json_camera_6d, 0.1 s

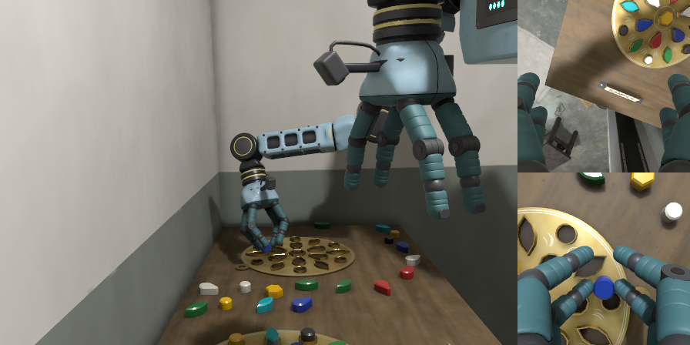R 22 153 998, 22 94 -25, -91 10 -41, 17, tips 19 -17 131, 19 16 131, -19 18 131, -19 -18 131. L 140 14 429, 4 99 16, -33 -13 93, 112, tips 19 66 131, 19 -66 131, -19 -66 131, -19 66 131. Base. Camera 374, -4 -99 -15
{"right": {"position": [0.022, 0.153, 0.998], "rotation": [0.363, -0.319, -0.876, -0.905, 0.103, -0.413], "gripper": 0.017, "thumb": [0.019, -0.017, 0.131], "index": [0.019, 0.016, 0.131], "middle": [-0.019, 0.018, 0.131], "ring": [-0.019, -0.018, 0.131]}, "left": {"position": [0.140, 0.014, 0.429], "rotation": [-0.942, 0.088, -0.325, -0.334, -0.134, 0.933], "gripper": 0.112, "thumb": [0.019, 0.066, 0.131], "index": [0.019, -0.066, 0.131], "middle": [-0.019, -0.066, 0.131], "ring": [-0.019, 0.066, 0.131]}, "base": [0.000, 0.000, 0.000]}

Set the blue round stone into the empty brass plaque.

{"right": {"position": [0.002, 0.165, 1.022], "rotation": [0.259, -0.294, -0.920, -0.953, 0.077, -0.293], "gripper": 0.017, "thumb": [0.019, -0.016, 0.131], "index": [0.019, 0.017, 0.131], "middle": [-0.019, 0.012, 0.129], "ring": [-0.019, -0.013, 0.130]}, "left": {"position": [0.140, 0.014, 0.429], "rotation": [-0.942, 0.088, -0.325, -0.334, -0.134, 0.933], "gripper": 0.112, "thumb": [0.019, 0.066, 0.131], "index": [0.019, -0.066, 0.131], "middle": [-0.019, -0.066, 0.131], "ring": [-0.019, 0.066, 0.131]}, "base": [0.000, 0.000, 0.000]}
